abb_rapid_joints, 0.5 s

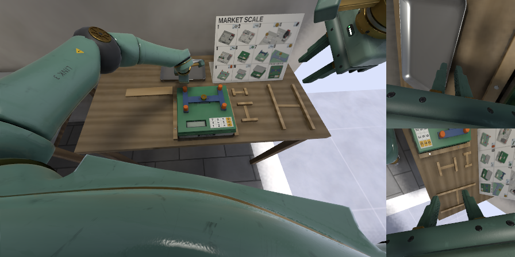R joints 128 54 -101 125 -116 100 -65, 436 -209 354, 34 3 -94, 91 26 34, 44. L joints 90 11 -125 55 -122 50 -27, 678 164 51, 50 11 -86, -84 -18 -51, 16. Torso joints 349. Base. Camera 124 12 565, 44 8 -90, 19 -98 0
T_ROB_R: MoveAbsJ [127.6,53.7,-101.2,125.1,-116.0,99.8,-65.2], vmax, fine, tool0;
T_ROB_R: g_MoveTo 43.8;
T_ROB_L: MoveAbsJ [90.1,11.2,-125.0,54.6,-121.9,50.3,-27.5], vmax, fine, tool0;
T_ROB_L: g_MoveTo 16.0;
Set_torso [349.3];
Set_base [0.0,0.0,0.0];

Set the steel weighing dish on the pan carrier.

T_ROB_L: MoveAbsJ [85.7,10.3,-123.7,46.6,-119.1,46.9,-32.5], vmax, fine, tool0;
